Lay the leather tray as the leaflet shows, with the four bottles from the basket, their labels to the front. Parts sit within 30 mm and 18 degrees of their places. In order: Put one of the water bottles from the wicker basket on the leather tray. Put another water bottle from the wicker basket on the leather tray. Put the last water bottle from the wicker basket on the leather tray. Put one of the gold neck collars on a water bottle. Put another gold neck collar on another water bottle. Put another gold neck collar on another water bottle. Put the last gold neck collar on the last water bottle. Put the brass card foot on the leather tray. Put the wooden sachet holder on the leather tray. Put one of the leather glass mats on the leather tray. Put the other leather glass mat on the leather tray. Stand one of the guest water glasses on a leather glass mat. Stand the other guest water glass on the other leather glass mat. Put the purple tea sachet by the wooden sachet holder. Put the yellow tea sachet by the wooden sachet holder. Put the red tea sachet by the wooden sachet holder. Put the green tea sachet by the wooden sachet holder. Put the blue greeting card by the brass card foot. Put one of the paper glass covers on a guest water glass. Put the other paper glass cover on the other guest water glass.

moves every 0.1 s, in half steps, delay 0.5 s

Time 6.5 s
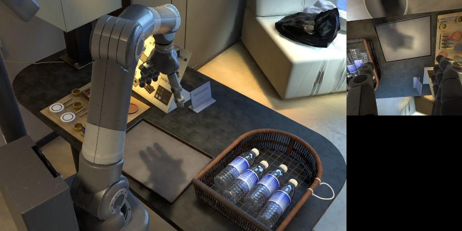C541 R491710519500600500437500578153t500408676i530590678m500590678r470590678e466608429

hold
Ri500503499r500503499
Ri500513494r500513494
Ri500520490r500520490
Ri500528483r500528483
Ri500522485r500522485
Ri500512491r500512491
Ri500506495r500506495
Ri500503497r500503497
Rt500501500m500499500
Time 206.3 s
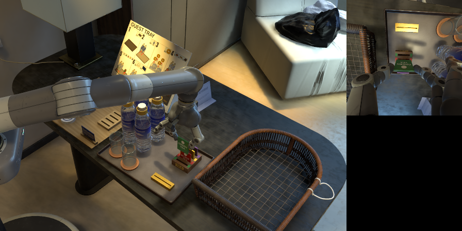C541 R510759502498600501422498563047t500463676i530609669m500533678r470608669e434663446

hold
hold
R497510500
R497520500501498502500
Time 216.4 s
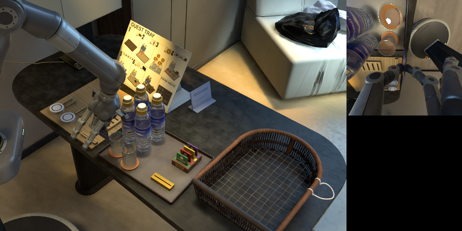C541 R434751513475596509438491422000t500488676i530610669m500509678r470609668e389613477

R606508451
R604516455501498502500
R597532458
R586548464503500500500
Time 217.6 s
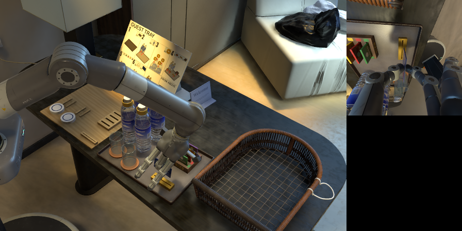C541 R492766480469594512440491420000t500488676i530610669m500509678r470609668e428649466

R500510500498498501500
R497516500497498502500
R498516501
R500512500
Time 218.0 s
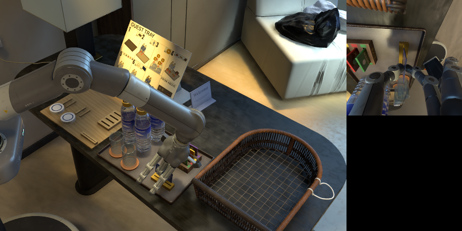C541 R492771480470595512440492420000t500488676i530610669m500509678r470609668e430651465

R500510500
R500508500
R502508499
R503508498
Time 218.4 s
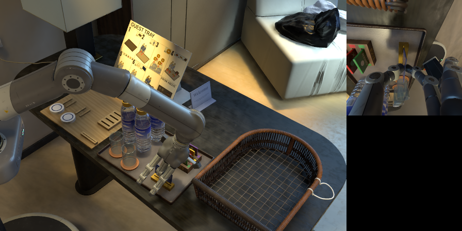C541 R492773480469595511441490420000t500488676i530610669m500509678r470609668e431653466

R502508499499500498500
R498508501498500497500
R494510505493500490500
R492510506489500486500
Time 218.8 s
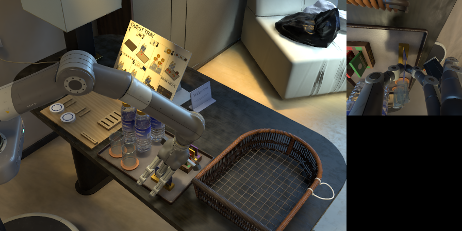C541 R492775480469595511441490420000t500488676i530610669m500509678r470609668e432655466

R494506505491500489500
hold
hold
hold
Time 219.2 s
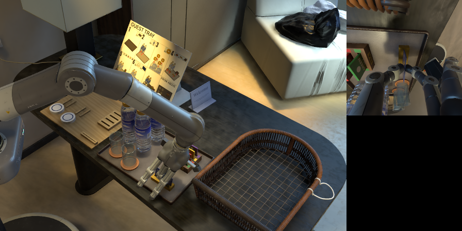C541 R492777480470595510441490420000t500488676i530610669m500509678r470609668e432655466

R500500500t500503499i500505497m500495498r500499501
R500502500t500501500i500502499m500498500r500499500
R500500500t500499500i500499500m500501500r500500499
Rt500498500i500498501m500502500r500501499
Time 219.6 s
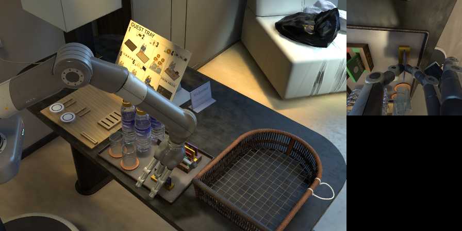C541 R491779481477597505440490421000t500488676i530610669m500509678r470609668e430651469

R500498500t500496500i500498502m500503500
R500494500t500495500i500501500m500504500r500501500
R500474500t500488500i500506496m500512500r500507496
R498450501t500481500i500511492m500519500r500510494
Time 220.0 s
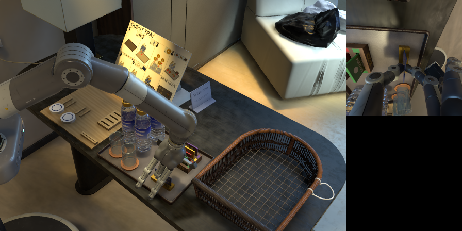C541 R491779481477597505440490421000t500488676i530612668m500510678r470608669e430651469

R492420503500498500500t500476500m500524500r500511492
R482402506t500473500i500506495m500526500r500508494
R455406517500494500500i500505496r500505495e443428501
R425424530500488500500i500505496r500503497e431422502
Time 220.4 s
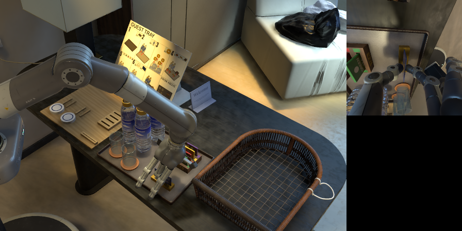C541 R491778481477597505440490421005t500485676i530610669m500513679r470610668e429650469

R401456538499484498500i500505496r500503497e426428509
R392486543499482498500i500503497r500503497
R389506550502482499500
R391512556502482499500r500503497
